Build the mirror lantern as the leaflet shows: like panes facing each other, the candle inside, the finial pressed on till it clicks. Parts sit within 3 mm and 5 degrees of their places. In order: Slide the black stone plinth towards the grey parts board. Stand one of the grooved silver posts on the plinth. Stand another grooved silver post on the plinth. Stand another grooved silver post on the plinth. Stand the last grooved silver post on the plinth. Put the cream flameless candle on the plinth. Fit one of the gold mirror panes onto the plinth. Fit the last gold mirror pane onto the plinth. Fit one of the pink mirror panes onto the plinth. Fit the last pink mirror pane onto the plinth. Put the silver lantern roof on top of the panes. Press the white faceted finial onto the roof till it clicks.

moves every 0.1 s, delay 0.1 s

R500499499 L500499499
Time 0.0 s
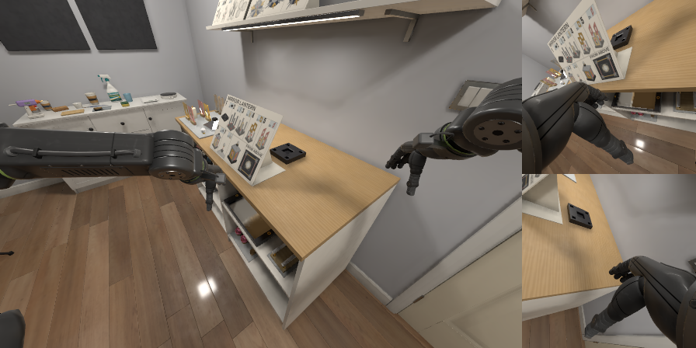C537 R587560332500600500516500599081t513490603i518589604m503590605r489590602l476588586e625523245 L475581339500600500484500401080t513510603i518411604m503410605r489410602l476412586e400527289 E509537

R500498499 L500498499
R500494499e500494501 L500494499e500494501
R499488499e500488501 L499488499e500488501
R499481499e500480501 L499481499e500481501
R499475498e499475501 L499475499e500476500
R500469498e499473501 L500469499e501473500
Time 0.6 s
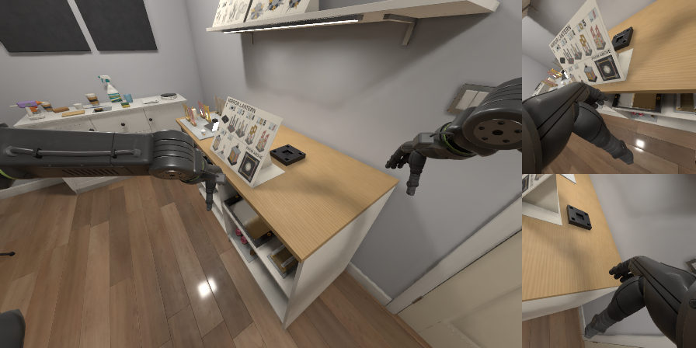C537 R587561332500600500516500599081t513490603i518589604m503590605r489590602l476588586e625524245 L475581339500600500484500401080t513510603i518411604m503410605r489410602l476412586e400527289 E509537

R500467499e499472501 L500467499e501472499
R500469499e499473501 L500469499e501473500
R500471499e499473501 L500472499e500474500
R500474499e500474501 L500475499e500475501
R500474499e500474501 L500474499e500474501
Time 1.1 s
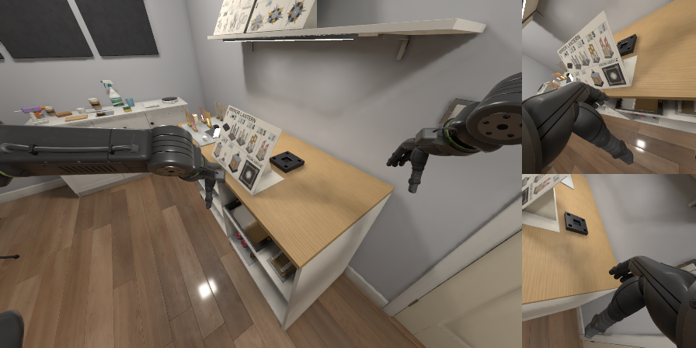C537 R587559332500600500516500599081t513490603i518589604m503590605r489590602l476588586e625523245 L475579339500600500484500401080t513510603i518411604m503410605r489410602l476412586e400526289 E509537

R499474499e500474501 L499473499e500473501
R499472499e500473501 L499472499e500473500
R499472499e499473501 L499472498e500473500
R500473499e499474501 L500474498e501474501
R500474499e500474501 L500474499e501475501
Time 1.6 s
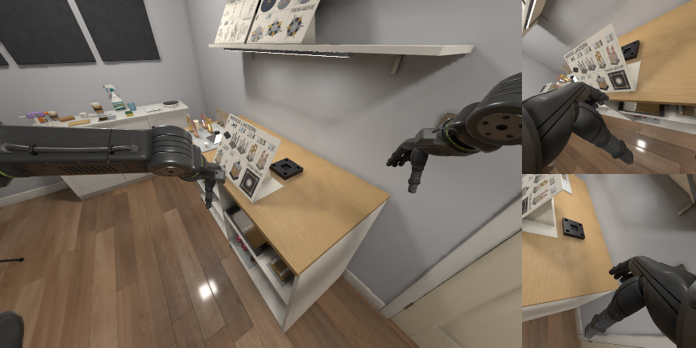C537 R586559332500600500516500599081t513490603i518589604m503590605r489590602l476588586e625523245 L474579339500600500484500401080t513510603i518411604m503410605r489410602l476412586e400526289 E509537

R500474499e500474501 L500475499e501474501
R500475499e500474501 L500475499e501474501
R499474498e500474501 L500474499e501474501
R499473498e500474501 L500473499e501474501
R499473498e500474501 L499474499e500474501
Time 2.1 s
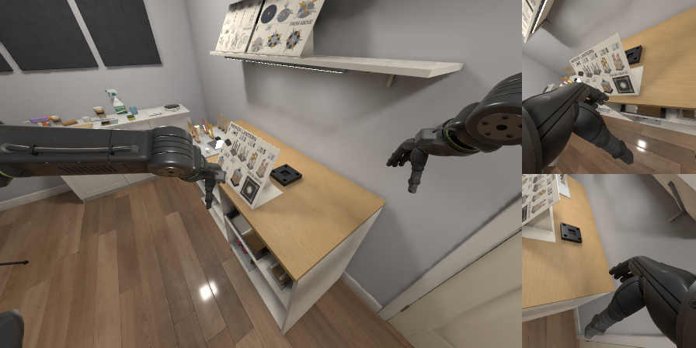C537 R587559332500600500516500599081t513490603i518589604m503590605r489590602l476588586e625523245 L475579339500600500484500401080t513510603i518411604m503410605r489410602l476412586e400526289 E509537

R500474499e500473501 L499474499e500474501
R500477499e500474501 L499477499e500474501
R500482499e500478501 L500482499e501478502
R500489499e500486501 L500489498e501486502
hold
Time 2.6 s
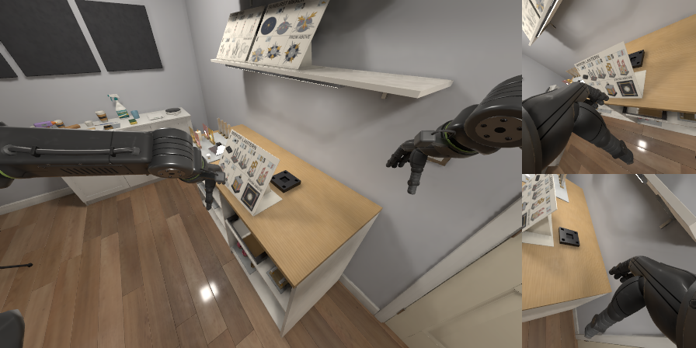C537 R587560332500600500516500599081t513490603i518589604m503590605r489590602l476588586e625523245 L475580339500600500484500401080t513510603i518411604m503410605r489410602l476412586e400526289 E509537

hold
hold
hold
B500502498
R499499498 B500505495
B499509492
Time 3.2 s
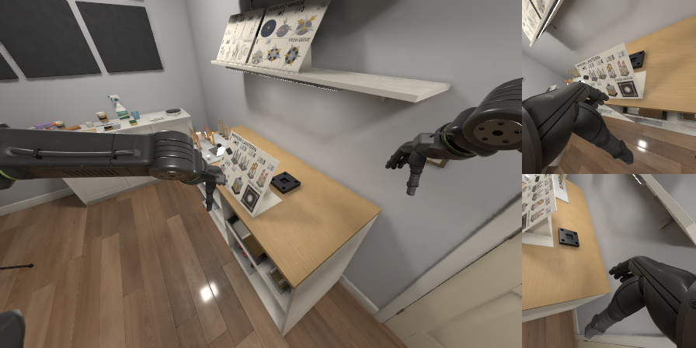C537 R587561332500600500516500599081t513490603i518589604m503590605r489590602l476588586e625523245 L475581339500600500484500401080t513510603i518411604m503410605r489410602l476412586e399527289 E509537

B499513489
B499518485
B500522481
B499525478
B499528475
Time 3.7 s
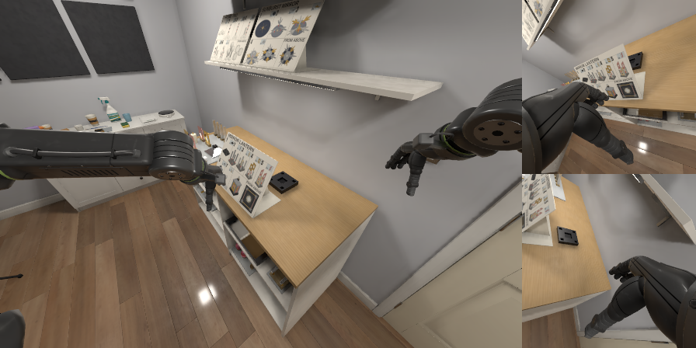C537 R586561332500600500516500599081t513490603i518589604m503590605r489590602l476588586e625523246 L474581339500600500484500401080t513510603i518411604m503410605r489410602l476412586e399527289 E509537

B499532472
B499536469
B499540466
B499543463
B499546460
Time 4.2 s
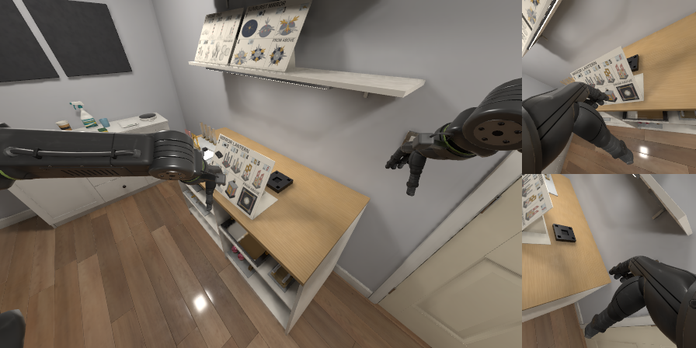C537 R586561332500600500516500599081t513490603i518589604m503590605r489590602l476588586e625524245 L474581339500600500484500401080t513510603i518411604m503410605r489410602l476412586e399527289 E509537

B499549458
B499552455
B500554452
B500557450
B499560448
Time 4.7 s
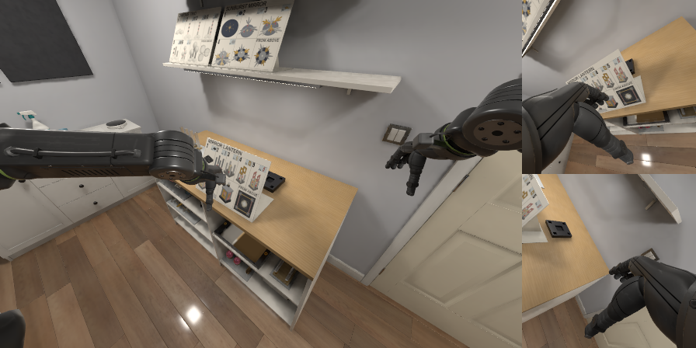C537 R587561332500600500516500599081t513490603i518589604m503590605r489590602l476588586e625524246 L475581339500600500484500401080t513510603i518411604m503410605r489410602l476412586e399527290 E509537

B499562446
B500564444
B500566442
B500568441
B500570440
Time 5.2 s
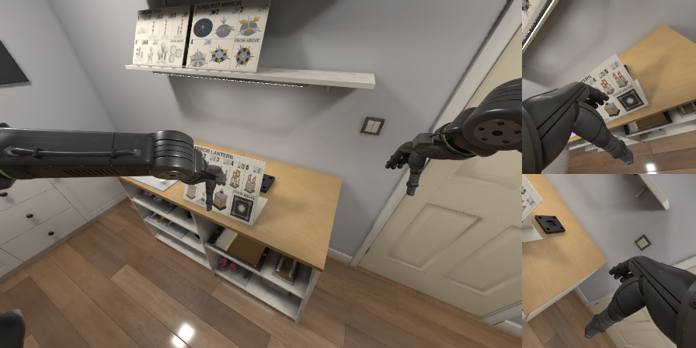C537 R587561332500600500516500599081t513490603i518589604m503590605r489590602l476588586e625524246 L475581339500600500484500401080t513510603i518411604m503410605r489410602l476412586e400527290 E509537

B500571439
B500572437
B500573436
B500574436
B500574436
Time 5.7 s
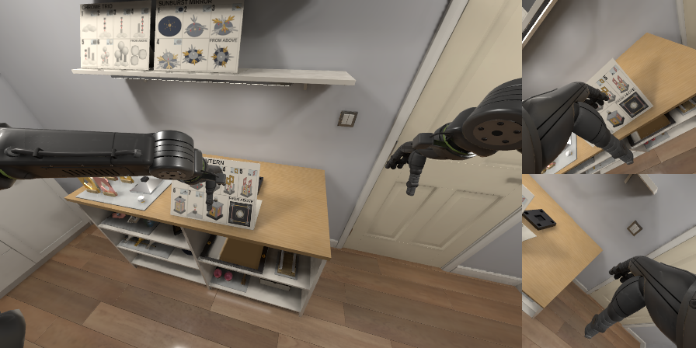C537 R587561332500600500516500599081t513490603i518589604m503590605r489590602l476588586e625524246 L475581339500600500484500401080t513510603i518411604m503410605r489410602l476412586e400527290 E509537

B500574435
B500574435
B500574435
B500574436
B500574436
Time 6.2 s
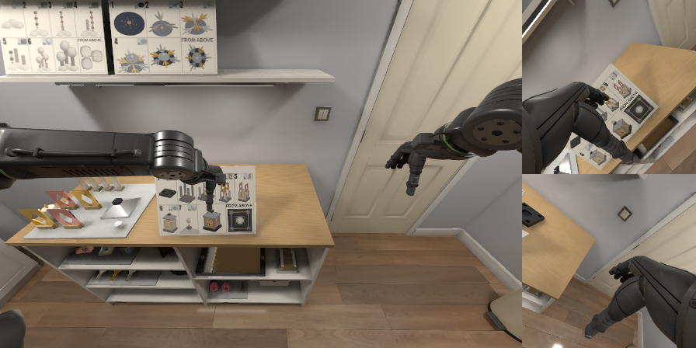C537 R587561332500600500516500599081t513490603i518589604m503590605r489590602l476588586e625524246 L475581339500600500484500401080t513510603i518411604m503410605r489410602l476412586e400527290 E509537

B501573437
B501572438
B500570439
B500569440
B500567441
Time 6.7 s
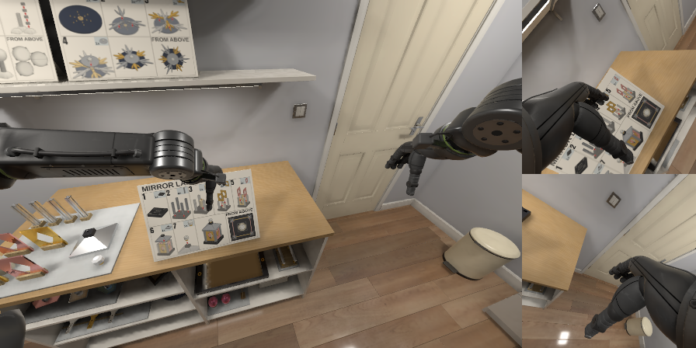C537 R587561332500600500516500599081t513490603i518589604m503590605r489590602l476588586e626523246 L475581339500600500484500401080t513510603i518411604m503410605r489410602l476412586e400527290 E509537

B500566442
B499564444
B499562447
B499559449
B500556451
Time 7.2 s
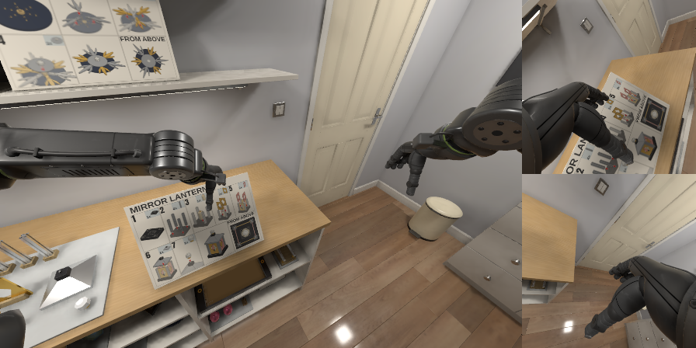C537 R587561332500600500516500599081t513490603i518589604m503590605r489590602l476588586e626523246 L475581339500600500484500401080t513510603i518411604m503410605r489410602l476412586e400527290 E509537

B500554453
B499551455
B499548458
B499545461
B499542464
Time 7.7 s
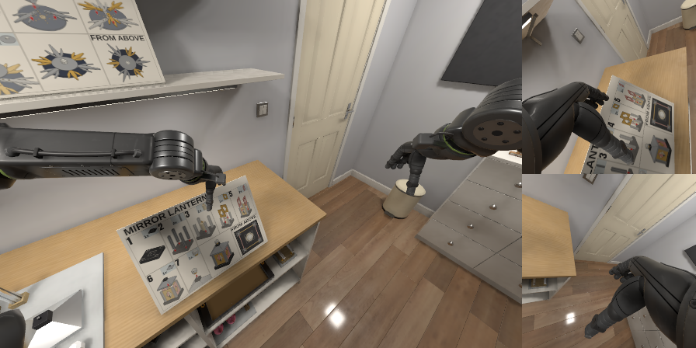C537 R587561332500600500516500599081t513490603i518589604m503590605r489590602l476588586e626523245 L475581339500600500484500401080t513510603i518411604m503410605r489410602l476412586e400527289 E509537

B499538466
B499535470
B499531473
L501499499 B499528476
B499524479
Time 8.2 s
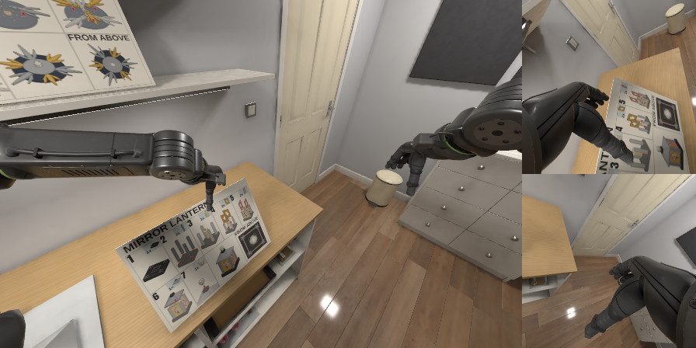C537 R587561332500600500516500599081t513490603i518589604m503590605r489590602l476588586e626523245 L475581339500600500484500401080t513510603i518411604m503410605r489410602l476412586e400527289 E509537

B499520483
B500516486
B500512489
B499508493
B499504497
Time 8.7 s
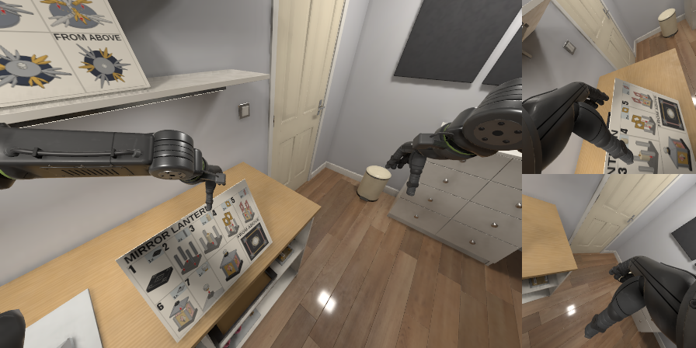C537 R587560332500600500516500599081t513490603i518589604m503590605r489590602l476588586e626523245 L475581339500600500484500401080t513510603i518411604m503410605r489410602l476412586e400527289 E509537

hold
hold
hold
hold
hold
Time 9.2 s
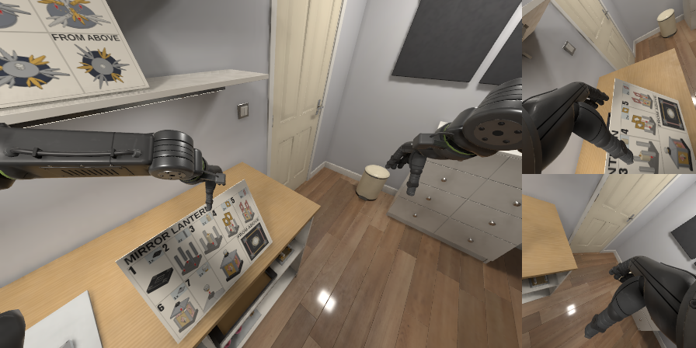C537 R587561332500600500516500599081t513490603i518589604m503590605r489590602l476588586e625523245 L475581339500600500484500401080t513510603i518411604m503410605r489410602l476412586e400527289 E509537

hold
hold
hold
hold
E510502
E534505
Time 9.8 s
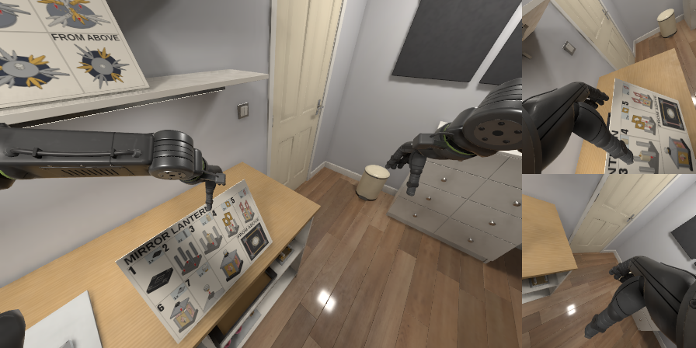C537 R587561331500600500516500599081t513490603i518589604m503590605r489590602l476588586e625523245 L475581339500600500484500401080t513510603i518411604m503410605r489410602l476412586e400527289 E509537

E568511
E600516
E620519
E622519
E606517
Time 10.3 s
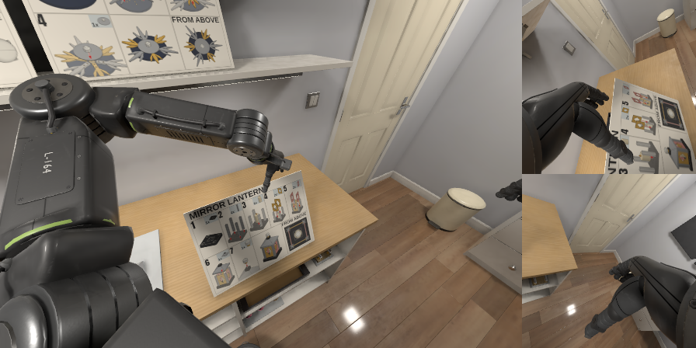C541 R621559290500600500555500584081t513490603i518589604m503590605r489590602l476588586e621522196 L522579343500600500445500416080t513510603i518411604m503410605r489410602l476412586e433525328 E533541

E574512
hold
hold
hold
hold
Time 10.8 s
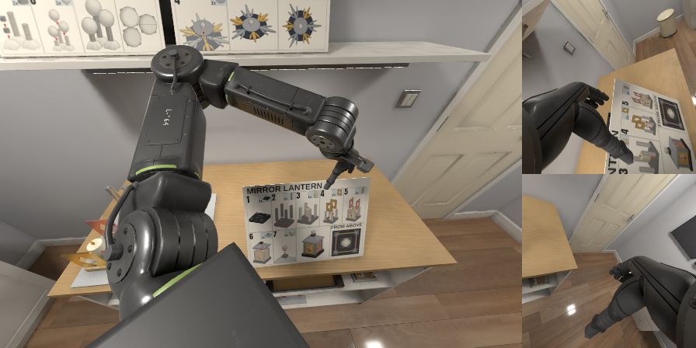C544 R634558251500600500578500562081t513490603i518589604m503590605r489590602l476588586e604521162 L556578332500600500422500438080t513510603i518411604m503410605r489410602l476412586e468524346 E551544

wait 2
L499498499m500501500r500501500
L499493500t500494501i500506501m500506500r500506500l500504502
L499486501t500489501i500511501m500512500r500512500l500509504
L499479505500502500500t500489501i500513501m500512500r500512500l500508504
L499477511500504500500t500495501i500501500m500501500r500506500
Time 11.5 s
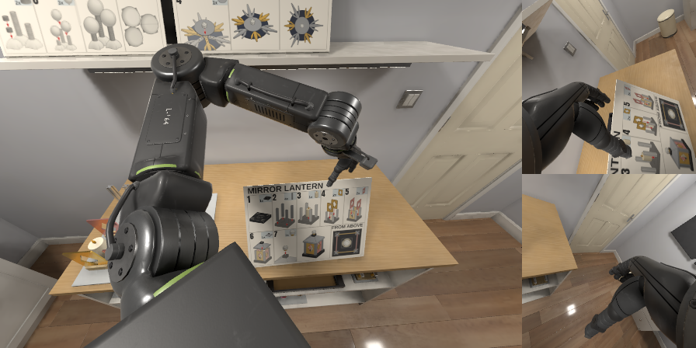C544 R634558251500600500579500562081t513490603i518589604m503590605r489590602l476588586e604521161 L557576333500600500421500438071t513503605i518420606m503419605r490418602l476418589e467524346 E552544

L499486521501508501500t500482500i500508500m500503500r500505500l500505502
L500500531501511501500t500496500i500503500m500504500
L500519541502514502500t500489500i500507500m500505500
L500532548502516502500t500505499i500499500m500501500
L500540552502517502500i500499500m500501500e495522506
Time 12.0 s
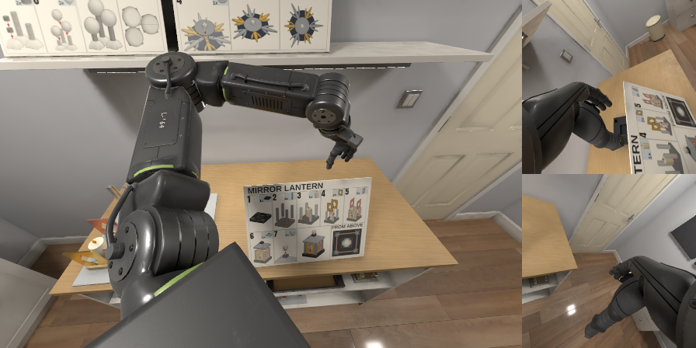C544 R634558251500600500579500562081t513490603i518589604m503590605r489590602l476588586e604521161 L557575344498600501413499450052t513490605i518427606m503425605r490425602l476424591e463527347 E552544

L500542553502518502500e499519505
L500543553503518502500
L499543553503518502500
L500545551503517501500
L500548548503516501500
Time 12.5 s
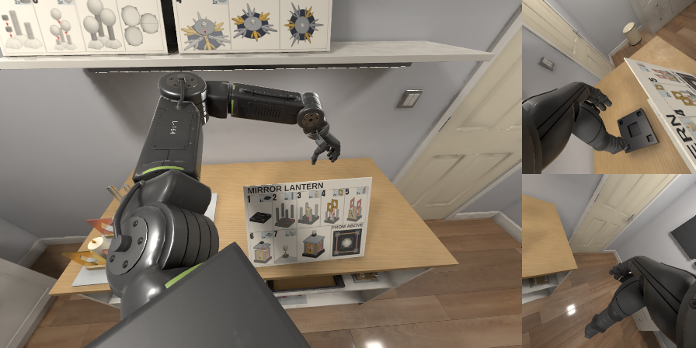C544 R634558251500600500579500562081t513490603i518589604m503590605r489590602l476588586e604521161 L558593367495600504403496475057t513495604i518426606m503425605r490425602l476424591e463536349 E552544

L500554541503514501500
L500558532502511501500e523524505
L500560521502507501500e522526504
L499557512501504500500e521524503
L499546504
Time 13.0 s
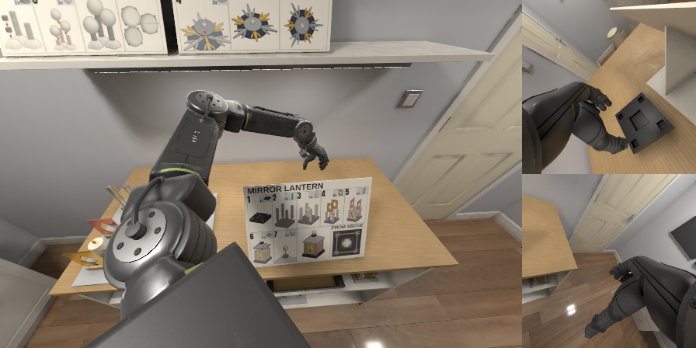C544 R634558251500600500579500562081t513490603i518589604m503590605r489590602l476588586e604521161 L558617382494600508400494492057t513496604i518426606m503425605r490425602l476424591e472546351 E552544

L499532500
L500516498
L499506499
hold
L499500499
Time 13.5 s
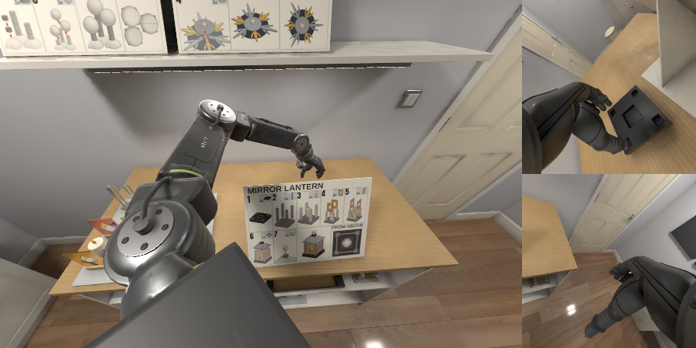C544 R634558251500600500579500562081t513490603i518589604m503590605r489590602l476588586e604521161 L558627383494600508400495493057t513496604i518426606m503425605r490425602l476424591e475552352 E552544

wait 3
L499498498
hold
L499498498
hold
hold
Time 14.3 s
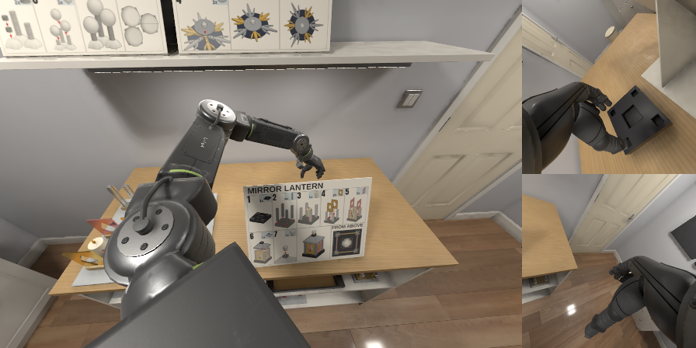C544 R634558251500600500579500562081t513490603i518589604m503590605r489590602l476588586e604521161 L558627383494600508400495493057t513496604i518426606m503425605r490425602l476424591e475551352 E552544

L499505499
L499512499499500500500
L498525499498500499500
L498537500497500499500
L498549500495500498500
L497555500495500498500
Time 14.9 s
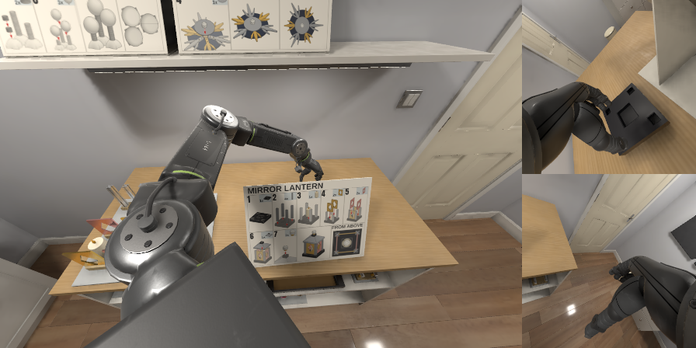C544 R634558251500600500579500562081t513490603i518589604m503590605r489590602l476588586e604521161 L557634383495600506400495493057t513496604i518426606m503425605r490425602l476424591e477556352 E552544

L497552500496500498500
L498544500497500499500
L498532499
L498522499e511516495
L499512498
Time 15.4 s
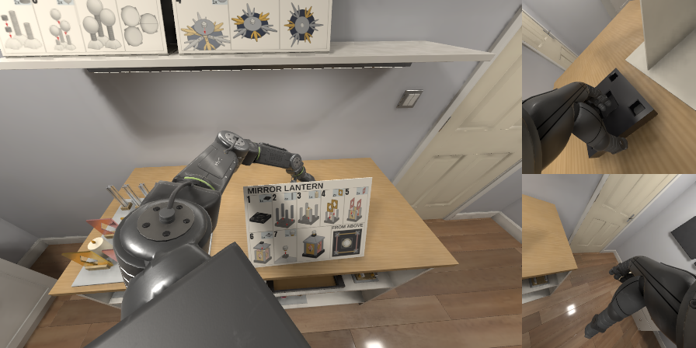C544 R634558251500600500579500562081t513490603i518589604m503590605r489590602l476588586e604521161 L557655383496600499400496494057t513496604i518426606m503425605r490425602l476424591e482572349 E552544

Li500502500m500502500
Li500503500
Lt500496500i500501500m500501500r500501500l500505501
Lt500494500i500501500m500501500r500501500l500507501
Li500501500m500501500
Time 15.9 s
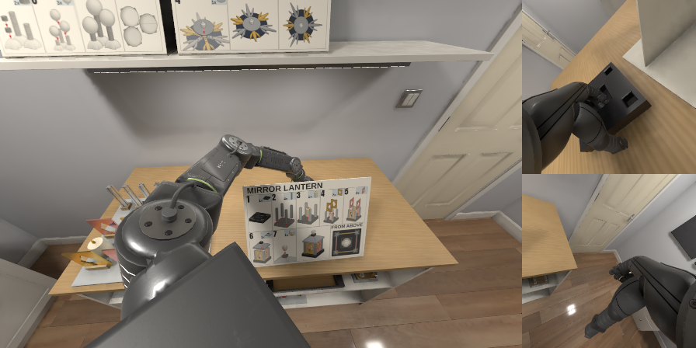C544 R634558251500600500579500562081t513490603i518589604m503590605r489590602l476588586e604521161 L557658383497600500400497494060t513495604i518422605m503422605r489423602l476425591e483573348 E552544

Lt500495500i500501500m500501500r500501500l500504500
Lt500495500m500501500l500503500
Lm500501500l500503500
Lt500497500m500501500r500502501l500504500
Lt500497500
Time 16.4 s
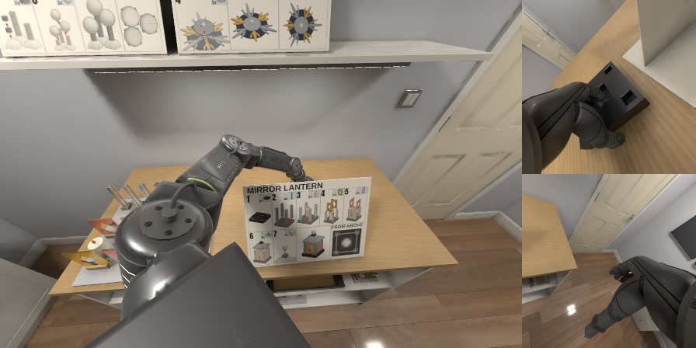C544 R634558251500600500579500562081t513490603i518589604m503590605r489590602l476588586e604521161 L557658383497600500400497494055t513487604i518419604m504419605r490419601l476433592e483574349 E552544

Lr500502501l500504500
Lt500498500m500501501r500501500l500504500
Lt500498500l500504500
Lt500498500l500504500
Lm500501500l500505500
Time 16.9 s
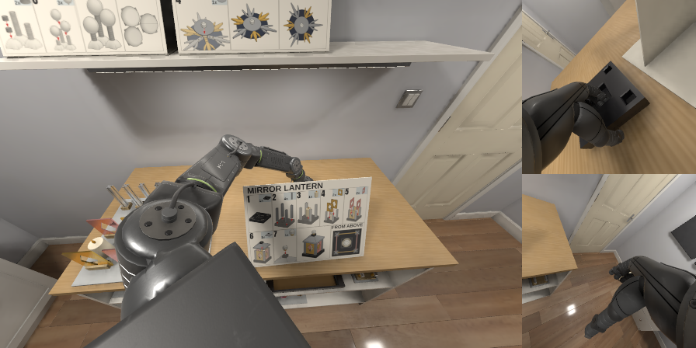C544 R634558251500600500579500562081t513490603i518589604m503590605r489590602l476588586e604521161 L557658383497600500400497494053t513484604i518418604m504417605r490418602l476439592e483573349 E552544

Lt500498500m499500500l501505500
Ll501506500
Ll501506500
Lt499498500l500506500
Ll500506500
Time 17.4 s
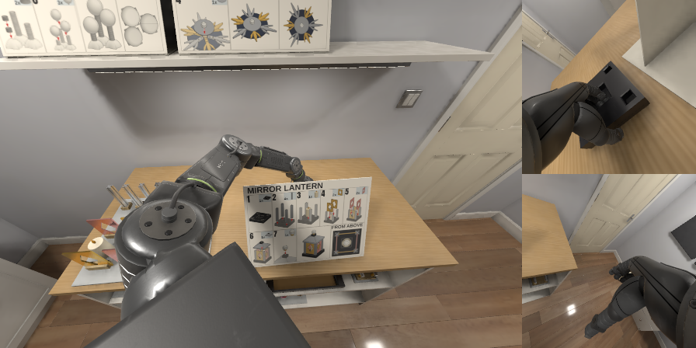C544 R634558251500600500579500562081t513490603i518589604m503590605r489590602l476588586e604521161 L557658383497600500400497494051t513482604i518418604m503417605r490418601l477446592e484573349 E552544

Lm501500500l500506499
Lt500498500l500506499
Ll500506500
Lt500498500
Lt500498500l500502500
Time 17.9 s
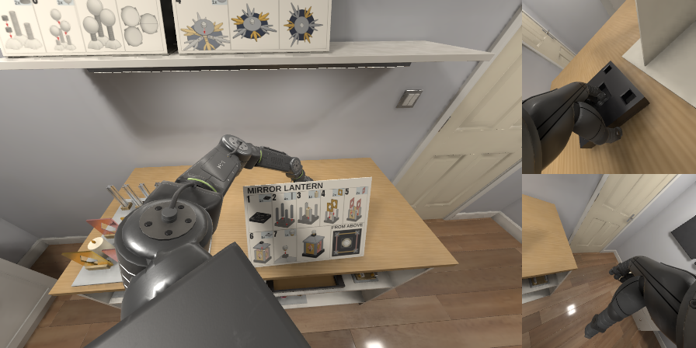C544 R634558251500600500579500562081t513490603i518589604m503590605r489590602l476588586e604521161 L557658383497600500400497494049t512479604i518418604m504416605r490418601l477455592e484574348 E552544

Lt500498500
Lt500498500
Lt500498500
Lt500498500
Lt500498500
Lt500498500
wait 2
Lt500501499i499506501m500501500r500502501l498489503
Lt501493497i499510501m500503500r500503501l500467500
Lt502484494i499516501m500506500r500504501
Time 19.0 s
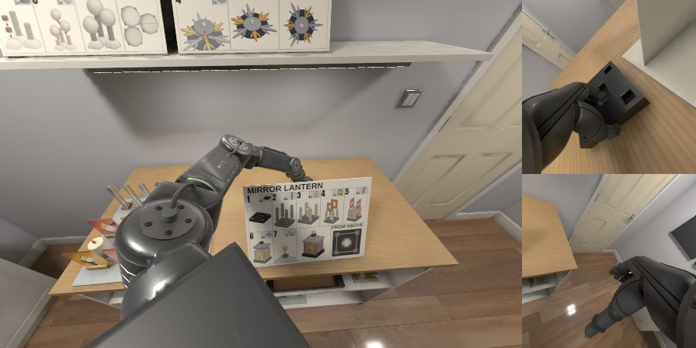C544 R634558251500600500579500562081t513490603i518589604m503590605r489590602l476588586e604521161 L557658383497600500400497494044t513474604i518418604m504417605r490417602l476455592e484574348 E552544

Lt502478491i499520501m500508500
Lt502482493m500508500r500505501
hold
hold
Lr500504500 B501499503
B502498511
